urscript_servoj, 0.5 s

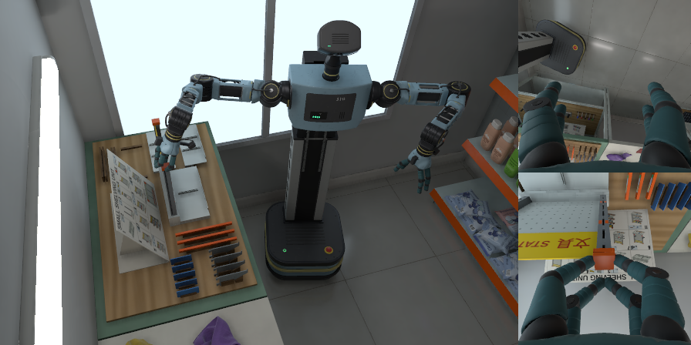R joints 51 97 -35 90 72 -97 -23, 384 -644 362, 11 -39 -91, 97 25 1, 21, tips 18 -19 130, 19 18 131, -19 5 130, -19 -5 130. L joints 51 92 -46 131 97 -86 -111, 358 312 256, 7 -12 -99, 87 49 0, 112, tips 19 66 131, 19 -66 131, -19 -66 131, -19 66 131. Torso joints 777. Base. Camera 1594 -342 1611, -68 3 -73, 2 100 2
servoj([0.8902, 1.6990, -0.6046, 1.5793, 1.2592, -1.6982, -0.3998]) # right
rq_move(206) # right
set_thumb([0.018, -0.019, 0.130]) # right
set_index([0.019, 0.018, 0.131]) # right
set_middle([-0.019, 0.005, 0.130]) # right
set_ring([-0.019, -0.005, 0.130]) # right
servoj([0.8963, 1.6102, -0.7975, 2.2925, 1.7017, -1.4993, -1.9353]) # left
rq_move(0) # left
set_thumb([0.019, 0.066, 0.131]) # left
set_index([0.019, -0.066, 0.131]) # left
set_middle([-0.019, -0.066, 0.131]) # left
set_ring([-0.019, 0.066, 0.131]) # left
set_torso([0.777])
set_base([0.000, 0.000, 0.0000])

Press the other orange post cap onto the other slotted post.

servoj([0.8880, 1.7008, -0.6078, 1.5840, 1.2566, -1.6950, -0.3967]) # right
rq_move(138) # right
set_thumb([0.018, -0.034, 0.131]) # right
set_index([0.019, 0.031, 0.131]) # right
set_middle([-0.019, 0.029, 0.131]) # right
set_ring([-0.019, -0.028, 0.131]) # right
servoj([0.8966, 1.6121, -0.7975, 2.2941, 1.7023, -1.4980, -1.9353]) # left
set_middle([-0.019, -0.066, 0.132]) # left
set_base([0.000, 0.000, -0.0001])
